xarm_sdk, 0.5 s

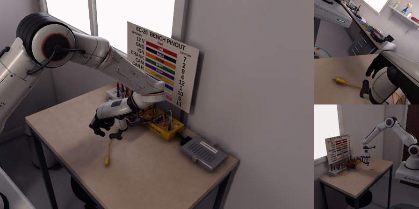R 549 59 68, -5 15 -99, -52 84 15, 4, tips 25 48 155, 25 85 157, 9 62 105, -14 57 94, -30 56 84. Base. Camera 57 -570 778, 65 51 -57, 65 -76 6
arm.set_servo_cartesian([548.6, 58.9, 67.6, 171.3, 1.9, -148.7])
arm.set_gripper_position(25)
arm.move_thumb(24.6, 48.4, 154.6)
arm.move_index(25.4, 85.4, 156.6)
arm.move_middle(9.2, 62.0, 105.0)
arm.move_ring(-14.2, 57.2, 93.6)
arm.move_little(-30.1, 55.9, 84.2)
base.move(0.0, 0.0, 0.0)

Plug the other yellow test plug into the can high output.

arm.set_servo_cartesian([514.9, 19.9, 50.5, 179.6, -17.4, -138.3])
arm.set_gripper_position(26)
arm.move_thumb(24.5, 48.1, 154.4)
arm.move_index(25.5, 85.2, 156.3)
arm.move_middle(9.1, 62.2, 105.1)
arm.move_ring(-14.3, 57.2, 93.5)
arm.move_little(-30.1, 56.0, 84.2)
base.move(0.1, 0.1, 0.0)
